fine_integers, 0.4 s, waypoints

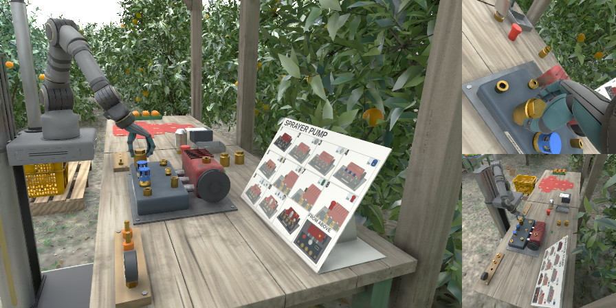R 337 -299 121, -6 -3 -100, 98 17 -7, 36, tips 14 15 105, 20 64 105, 5 63 105. Base. Camera 265 -1363 412, 35 90 -27, 94 -35 3
33748,-29876,12128,-20036,-23788,997,3619,1403,1463,10452,1982,6355,10519,541,6327,10536,0,0,0

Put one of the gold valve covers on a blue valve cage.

33780,-29811,12010,-24561,-18215,869,2177,1618,4256,9649,1841,5062,10236,510,4845,10053,-6,-17,-1
